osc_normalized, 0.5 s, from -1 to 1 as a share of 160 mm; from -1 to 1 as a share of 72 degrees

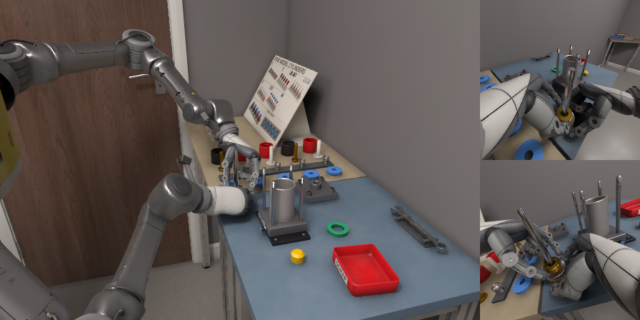R 619 50 16, 31 75 -59, 93 -38 0, 27, tips 13 19 134, 18 77 135, 7 48 68, -11 47 60. L 626 59 48, -32 -52 -79, -85 53 0, 26, tips 14 -21 134, 16 -80 136, 7 -47 80, -11 -44 71. Base. Camera 444 -741 500, 21 89 -42, 97 -24 -2

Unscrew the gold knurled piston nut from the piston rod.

[0.000, 0.003, 0.000, 0.000, 0.000, 0.000, 0.76, 0.006, 0.001, 0.000, 0.000, 0.000, 0.000, 0.000, 0.000, 0.000, 0.000, 0.000, 0.000, -0.003, -0.023, 0.003, -0.004, 0.001, -0.422, 0.51, 0.000, 0.000, 0.000, 0.000, 0.000, 0.000, 0.000, 0.000, 0.000, 0.000, 0.000, 0.000, 0.000, 0.000, 0.000]
